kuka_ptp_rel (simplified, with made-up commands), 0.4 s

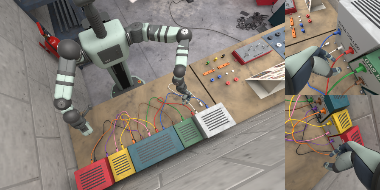R joints 147 -16 -33 101 -34 -35 -3, 487 -283 319, -40 -20 -90, 90 8 -42, 12, tips 12 22 105, 13 57 105, 5 36 62, -8 34 55. L joints 102 54 74 98 72 23 62, 579 326 200, 59 -38 -71, 0 -88 47, 12, tips 13 -22 105, 13 -57 105, 5 -36 62, -8 -34 56. Torso joints 792. Base. Camera 731 17 1092, -35 7 -93, 40 91 -8

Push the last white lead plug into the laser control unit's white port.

R: PTP_REL {A1 -0.24, A2 0.02, A3 0.02, A4 0.07, A5 0.08, A6 0.28, A7 -0.06}
R: GRIP(11.8)
L: PTP_REL {A1 -4.40, A2 4.76, A3 -4.24, A4 -6.13, A5 -6.34, A6 10.97, A7 -14.31}
L: GRIP(11.6)
SET_torso({t1 1.8})
